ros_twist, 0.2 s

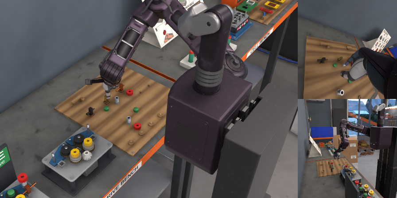R 480 -117 1013, 0 1 -100, 70 -72 -1, 11, tips 13 23 104, 13 56 105, 5 37 63, -8 34 56, -18 33 50. Base. Camera -275 717 1990, 42 -61 -67, -81 -59 3

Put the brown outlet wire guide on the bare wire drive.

twist: {linear: {x: 0.060, y: -0.140, z: -0.012}, angular: {x: -0.03, y: 0.01, z: -0.67}}
gripper: {position: 0.012}
thumb: {thumb_x: 0.000, thumb_y: 0.000, thumb_z: 0.000}
index: {index_x: 0.000, index_y: 0.000, index_z: 0.000}
middle: {middle_x: 0.000, middle_y: 0.000, middle_z: 0.000}
ring: {ring_x: 0.000, ring_y: 0.000, ring_z: 0.000}
little: {little_x: 0.000, little_y: 0.000, little_z: 0.000}
cmd_vel: {linear: {x: 0.000, y: 0.000}, angular: {z: 0.00}}
